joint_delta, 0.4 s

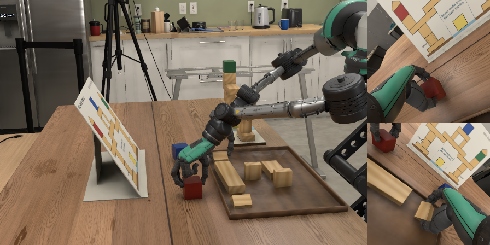R joints 48 48 -68 106 25 -62 61, 509 -156 33, 0 0 -100, 100 4 0, 46, tips 15 16 124, 24 77 125, 7 78 125, -10 40 63, -21 39 57. L joints 72 26 -86 71 38 -56 62, 637 103 47, -1 1 -100, -100 -3 1, 46, tips 15 -16 124, 24 -77 125, 6 -77 125, -10 -40 63, -21 -40 57. Torso joints 258. Base. Camera 775 1336 580, -9 -96 -28, -99 10 -2

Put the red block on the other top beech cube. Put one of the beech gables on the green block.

R529581538597577455478485t501515498i499492499m500492498r500500495l500500498 L542554502644514410542485t501485498i499508499m500509498r500500495l500500497 B500500500
